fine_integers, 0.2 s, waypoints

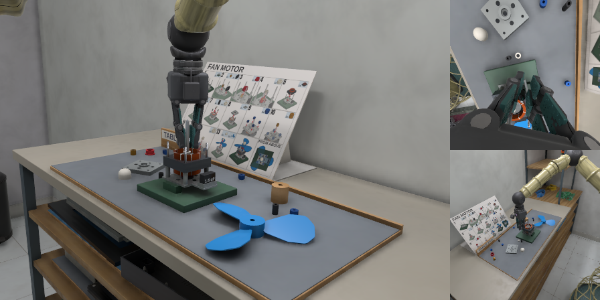R 761 -121 116, 0 0 -100, 73 -68 0, 16. Camera 52 -647 326, 83 50 -26, 52 -85 3
76065,-12097,11631,28796,12549,-25,1553

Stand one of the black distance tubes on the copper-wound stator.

76073,-12093,11614,28785,12552,1,2585
